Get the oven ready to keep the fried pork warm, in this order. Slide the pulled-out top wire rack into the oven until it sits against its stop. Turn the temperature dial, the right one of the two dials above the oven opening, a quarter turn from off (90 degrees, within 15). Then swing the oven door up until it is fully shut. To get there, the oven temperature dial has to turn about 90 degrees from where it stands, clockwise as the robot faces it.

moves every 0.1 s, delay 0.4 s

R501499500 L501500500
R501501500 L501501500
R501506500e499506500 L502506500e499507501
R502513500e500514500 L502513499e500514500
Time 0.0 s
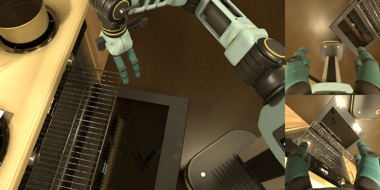C564 R482656352500600500555500417112t519434631i519566631m481566631r481434631e537633394 L530638240500600500445500584112t519566631i519434631m481434631r481566631e590596195

R502520500e500522500 L502521499e500522500
R501527499e500526500 L501527499e499526500
R501530499e501527500 L501531500e499528499
R501529500e501526500 L501529500e499527500
R501526500e501525500 L502527500e499527500
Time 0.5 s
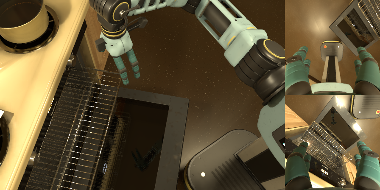C564 R482658352500600500555500417112t519434631i519566631m481566631r481434631e537637395 L530641240500600500445500584112t519566631i519434631m481434631r481566631e591600195

R502525500e500526500 L502525500e499527500
R501523499e499525500 L502524500e499526501
R501525499e500526500 L501526500e499526501
R501524500e499525500 L501525499e500526501
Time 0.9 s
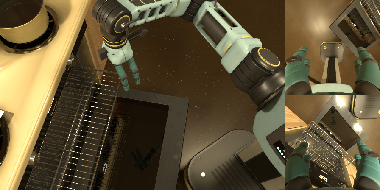C564 R482667352500600500555500417112t519434631i519566631m481566631r481434631e538644395 L530650240500600500445500584112t519566631i519434631m481434631r481566631e590607195

R501526500e500527500 L501526499e499527501
R501526500e500527500 L501526499e499527500
R501525500e500526500 L501525500e499526500
R501523500e500524500 L501523500e499524501
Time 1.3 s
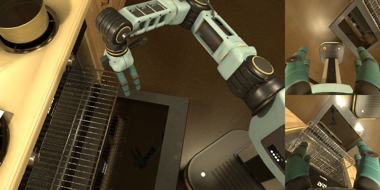C564 R482677352500600500555500417112t519434631i519566631m481566631r481434631e538655395 L530660240500600500445500584112t519566631i519434631m481434631r481566631e590618195

R502522500e500524500 L502523500e500524501
R502521500e499525499 L502522500e500524501
R501518499e497524499 L502518500e500523502
R501511499e497516499 L501511500e500516502
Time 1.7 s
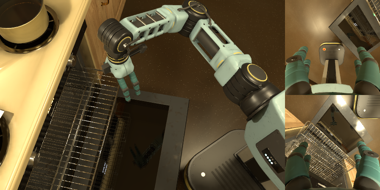C564 R482686352500600500555500417112t519434631i519566631m481566631r481434631e538663395 L530669240500600500445500584112t519566631i519434631m481434631r481566631e590627195

hold
hold
hold
hold
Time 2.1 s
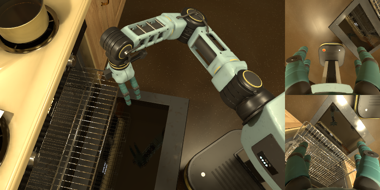C564 R482693352500600500555500417112t519434631i519566631m481566631r481434631e537671394 L530676240500600500445500584112t519566631i519434631m481434631r481566631e590635195

R500503497499498500500
R499509490496494500500
R497518478492488500500
R497528465486481500500
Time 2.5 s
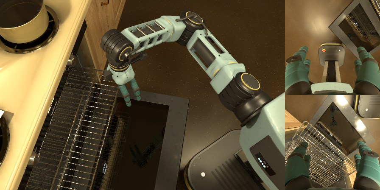C564 R482694352500600500555500417112t519434631i519566631m481566631r481434631e537672394 L530676240500600500445500584112t519566631i519434631m481434631r481566631e590635195

R498538453481475501500e499507498
R501545442475471502500e500510499
R505549432469469504500e499512498
R510550425464469506500e501514499
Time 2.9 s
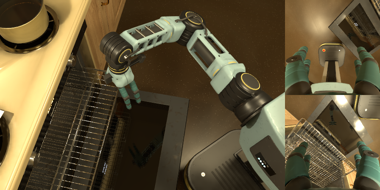C564 R482698348501600495562495422112t519434631i519566631m481566631r481434631e537672394 L530676240500600500445500584112t519566631i519434631m481434631r481566631e590635196

R515550422461472509500e501514499
R518547423459478512500e502515499
R519545428459486515500e503516499
R517542438462495518500e504517499
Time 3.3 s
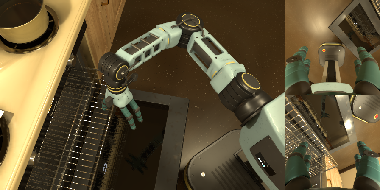C564 R482714327506594468584478451112t519434631i519566631m481566631r481434631e536675394 L530676240500600500445500584112t519566631i519434631m481434631r481566631e590635196

R515543450468503520500e506518500
R512544465476510521500e506517500
R510547480485515520500e505516499
R510551495494518519500e505515499
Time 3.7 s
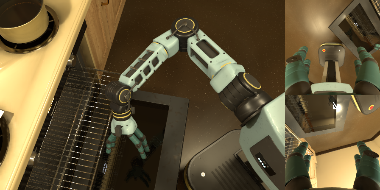C564 R487730300509572431596475486112t519434631i519566631m481566631r481434631e535679393 L530676240500600500445500584112t519566631i519434631m481434631r481566631e590635195

R511553507502519517500
R514552516509518515500e503509499
R515547522513515512500e501505499
R516541524515512509500e500503499
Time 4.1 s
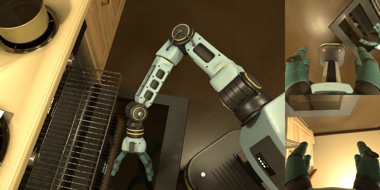C564 R490742288490551415598491483112t519434631i519566631m481566631r481434631e536683392 L530676240500600500445500584112t519566631i519434631m481434631r481566631e590635195

R515533522514509506500
R512522517511506504500
R507512510507503502500
R504505505
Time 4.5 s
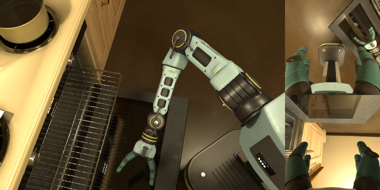C564 R493760292464551422593510464112t519434631i519566631m481566631r481434631e538687392 L530676240500600500445500584112t519566631i519434631m481434631r481566631e590635196

hold
hold
hold
hold
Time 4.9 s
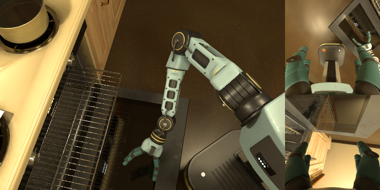C564 R497769299454559433588521459112t519434631i519566631m481566631r481434631e538688392 L530676240500600500445500584112t519566631i519434631m481434631r481566631e590635196

hold
hold
R501498500
hold
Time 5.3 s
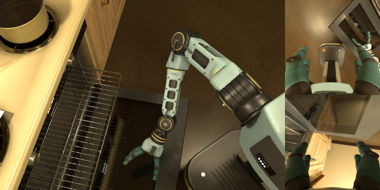C564 R498770299454559434588522459112t519434631i519566631m481566631r481434631e538688392 L530676240500600500445500584112t519566631i519434631m481434631r481566631e590635196

hold
hold
R497497506508502501500t500506500i500494500m500494500r500506500
R494495514516503502500t500512500i500488500m500488500r500512500
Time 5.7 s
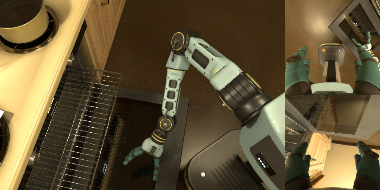C564 R498770299454560434588522459112t519434631i519566631m481566631r481434631e538688392 L530676240500600500445500584112t519566631i519434631m481434631r481566631e590635196

R491494521522504502500t500512500i500488500m500488500
R491495524524504502500t500511500i500489500m500489500r500511500
R491495524524504502500t500510500i500489500m500489500r500511500
R491495524524504502500t500506500i500490501m500490501r500510501
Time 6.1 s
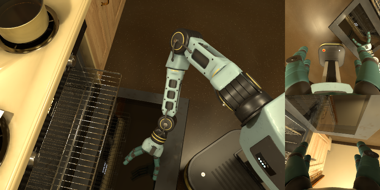C564 R497769299454560435588522459112t519435631i519565631m481565631r481435631e537687392 L530676240500600500445500584112t519566631i519434631m481434631r481566631e590635196

R491495523525504502500i500497500m500497500r500503500
R491495522525504502500t500504500i500495500m500495500r500505500
R490496521525504501500t500515499i500479498m500479498r500521498
R490496519524504501500t500504500i500494500m500495500r500505500
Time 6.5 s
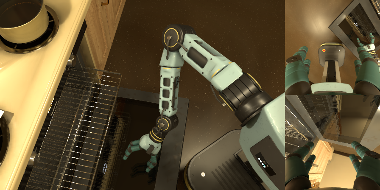C564 R494768307449573455585535462085t519450631i519551631m481551631r481449631e530678389 L530676240500600500445500584112t519566631i519434631m481434631r481566631e590635196

R490497517524504502500t500497499i500503499m500504499r500497499
R489497516524504502500t500492500i500511500
R488497516520503502500
R485497515516503501500m500503500
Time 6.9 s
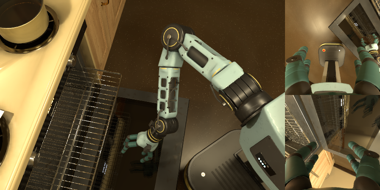C564 R490767316446582482583548471060t519461631i519538632m481538632r481462632e530681389 L530676240500600500445500584112t519566631i519434631m481434631r481566631e590635196

R478497516
R470497517
R464497515
R461498512
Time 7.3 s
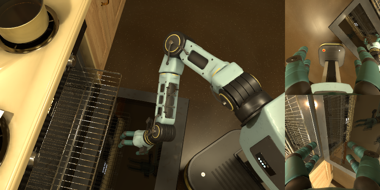C564 R485766322444583506581556481074t519455631i519545631m481545631r481456631e532690387 L530676240500600500445500584112t519566631i519434631m481434631r481566631e590635196

R459498510
R456499510
R452499510
R449499511
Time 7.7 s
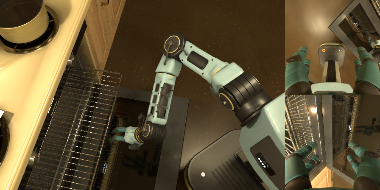C564 R475765328444582511581557483075t519454631i519546631m481546631r481455631e530689387 L530676240500600500445500584112t519566631i519434631m481434631r481566631e590635195

R447498511500500501500t500498500r500498501
R446498511
R446498511
R448498511
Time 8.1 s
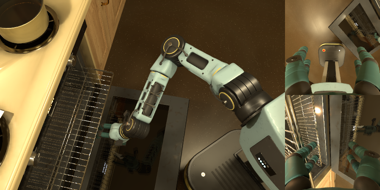C564 R459765331445582511581557483074t519455631i519546631m481546631r481455631e529693384 L530676240500600500445500584112t519566631i519434631m481434631r481566631e590635195

R454498509
R461498508
R472498505r500499499
R480498504
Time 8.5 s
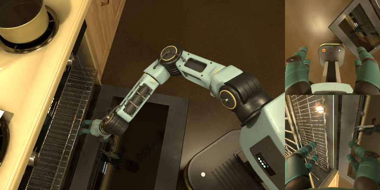C564 R441765335445582511581557484075t519454631i519546631m481546631r481454632e525699377 L530676240500600500445500584112t519566631i519434631m481434631r481566631e590635195

R486498503
R488498503
hold
R497499501
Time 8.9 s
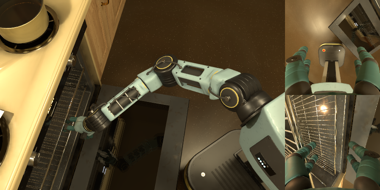C564 R428765337444582511581557483075t519454631i519546631m481546631r481454632e522702370 L530676240500600500445500584112t519566631i519434631m481434631r481566631e590635195

R499499500
hold
hold
R512493500502499501500t500511500i500489500m500488500r500512500
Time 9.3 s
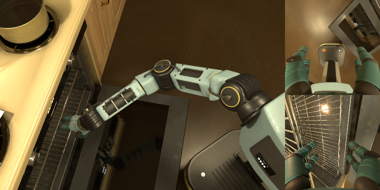C564 R424765338444582511580557483075t519455631i519546631m481546631r481455631e521703368 L530676240500600500445500584112t519566631i519434631m481434631r481566631e590635195

R525485501504497503500
R541477501506495506500t500511500i500489500m500489500r500512500
R550470502507494508500i500496500m500495500r500505500
R552465504508493508500t500504500i500495500m500495500r500504500
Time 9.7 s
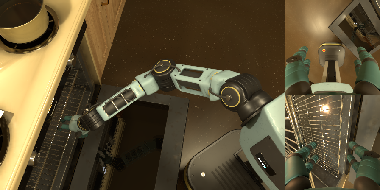C564 R424765338443582511580558484074t519455631i519546631m481546631r481455631e521703368 L530676240500600500445500584112t519566631i519434631m481434631r481566631e590635196

R548461506508492508500t500505499i500492499m500492499r500508499
R540459508511492509500t500515496i500476494m500477494r500523494
R533460510513493511500t500505499i500493499m500493499r500507499
R525459513515494512500t500497501i500503501m500504501r500495501
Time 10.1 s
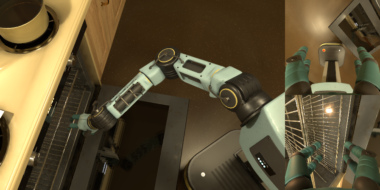C564 R434758339438577514576564490052t519466631i519535632m481534631r481467631e525696379 L530676240500600500445500584112t519566631i519434631m481434631r481566631e590635195

R519458517517494513500
R513455520518494513500i500508501
R509452523518495514500
R506450524518495515500
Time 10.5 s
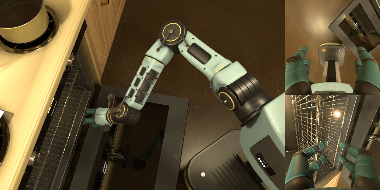C564 R449743342426565517567574507028t519477629i519521629m481520629r481480629e527666387 L530676240500600500445500584112t519566631i519434631m481434631r481566631e590635195

R504450525517495515500
R504450525518495515500
R503450525518495515500
R503450525518495515500
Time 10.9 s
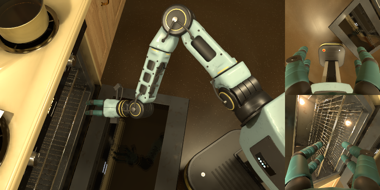C564 R453728349416548523553580527044t519470631i519530631m481530631r481470631e529647384 L530676240500600500445500584112t519566631i519434631m481434631r481566631e590635196

R503451526517494515500
R501453526518494515500e516471486
R498456524517495514500e512477487
R491464520514496512500e507487491
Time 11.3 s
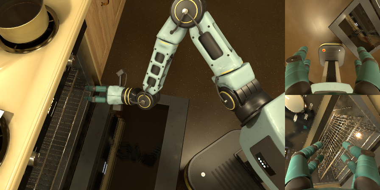C564 R454713357408531525539581544045t519470631i519531631m481530631r481469631e533636382 L530676240500600500445500584112t519566631i519434631m481434631r481566631e590635196

R483472517510498509500e504498501
R477483514505499505500e502508510
R473490511e499512511
R474495508
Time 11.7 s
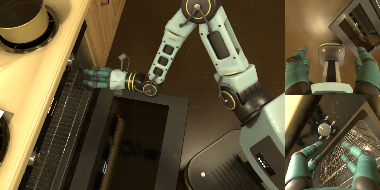C564 R453696365403510522521575563045t519470631i519531631m481530631r481469631e539625377 L530676240500600500445500584112t519566631i519434631m481434631r481566631e590635196

R477497506
R485499503
hold
hold
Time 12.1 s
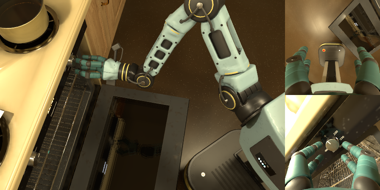C564 R445689371402500520514571569045t519470631i519531631m481530631r481469631e539627379 L530676240500600500445500584112t519566631i519434631m481434631r481566631e590635196

hold
hold
hold
Rt500512500i500488500m500488500r500512500
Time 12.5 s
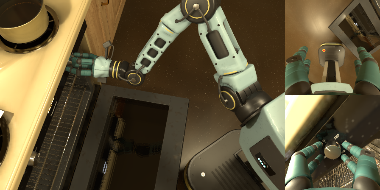C564 R440689372402500520515571569045t519470631i519531631m481530631r481469631e538629379 L530676240500600500445500584112t519566631i519434631m481434631r481566631e590635196

hold
Rt500512500i500488500m500487500r500512500
Ri500495500m500494500r500505500
Rt500500499i500501500m500496500r500505500
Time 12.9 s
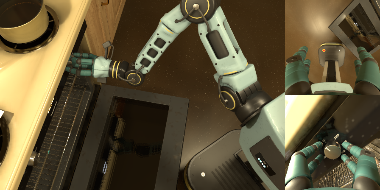C564 R440689372402500520515571569045t519470631i519531631m481530631r481469631e538629379 L530676240500600500445500584112t519566631i519434631m481434631r481566631e590635196

Rt500506498i500492498m500493498r500506498
Rt500511496i500484495m500487495r500513495
hold
R501499500494500502500m500490496r500509497
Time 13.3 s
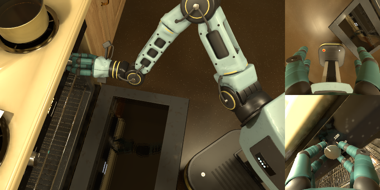C564 R440688372402500520515571569026t519480632i519522632m481518631r481481631e538629379 L530676240500600500445500584112t519566631i519434631m481434631r481566631e590635196

R501499500483500504500r500507498
R502499500467500507500i500485495m500492497
R502499500452500510500
R501499500442500512500t499511496i500484494m500491496r500508497
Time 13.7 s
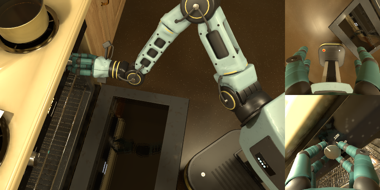C564 R439689372402500520515571569024t519481631i519520631m481514630r481486630e538629380 L530676240500600500445500584112t519566631i519434631m481434631r481566631e590635196

R501499500437500513500t499512495i500483493m500489495r500510495
R501500500437500513500t500514495i500481492m500488495r500512495
R502500500438500513500i500480492m500487495
R502500500444500512500i500481492
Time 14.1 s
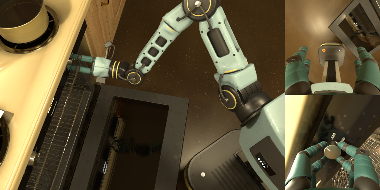C564 R439688372402500520509590543023t519480631i519520631m481514630r481486630e541632384 L530676240500600500445500584112t519566631i519434631m481434631r481566631e590635196

R502501500453500510500t499514495m500488495
R502501500467500507500
R502501500482500503500
hold
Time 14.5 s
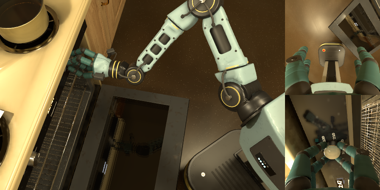C564 R439688372402500520494596472023t519480631i519519631m481513630r481486630e545640391 L530676240500600500445500584112t519566631i519434631m481434631r481566631e590635196

hold
hold
R501499500500500500500
hold
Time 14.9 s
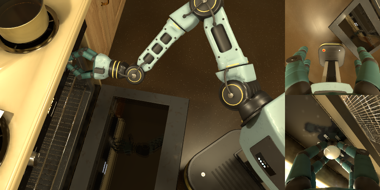C564 R439688372402500520486572432023t519480631i519519631m481513630r481486630e547645394 L530676240500600500445500584112t519566631i519434631m481434631r481566631e590635196

hold
hold
Rt499512496i500484494m500491496r500511496
Rt500505499i500493498m500496499r500504499
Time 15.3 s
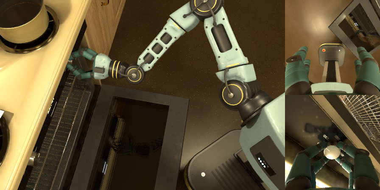C564 R439688372402500520486572432023t519480631i519519631m481513630r481486630e547645394 L530676240500600500445500584112t519566631i519434631m481434631r481566631e590635196

Rt500499500i500501500m500501500r500499500
Rt500497500i500503500m500503500r500497500
Rt500495500i500504500m500504500r500495500
Rt500491500i500509500m500514501r500487501
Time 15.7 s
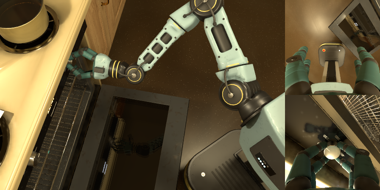C564 R439688372402500520486572432023t519480631i519519631m481513630r481486630e547645394 L530676240500600500445500584112t519566631i519434631m481434631r481566631e590635196

Rt499490500m500516501r500485501
R501499500t499496500i500505500m500512501r500488501
Rm500505500r500495500
Rt500502500
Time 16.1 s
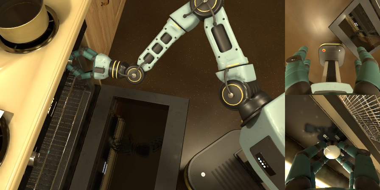C564 R439688372402500520486572432029t519477631i519522631m481516630r481483630e547645394 L530676240500600500445500584112t519566631i519434631m481434631r481566631e590635196

Rr500501500
hold
hold
R516500497t500490500i500510500m500510500r500491500
